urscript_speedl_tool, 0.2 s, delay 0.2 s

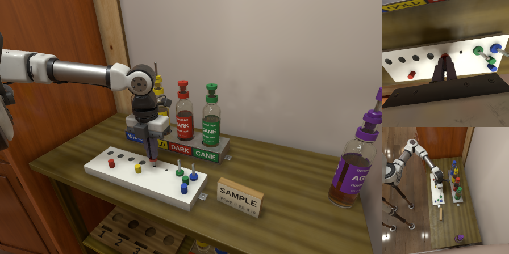R -129 379 535, 0 100 1, 93 0 -36, 7. Base. Camera 457, -2 48 88, 100 4 0

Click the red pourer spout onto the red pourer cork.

speedl(in_tool([0.095, 0.026, -0.194, 0.00, 0.00, 0.00]), a=5)
rq_move(255)
set_base([0.000, 0.000, 0.00])
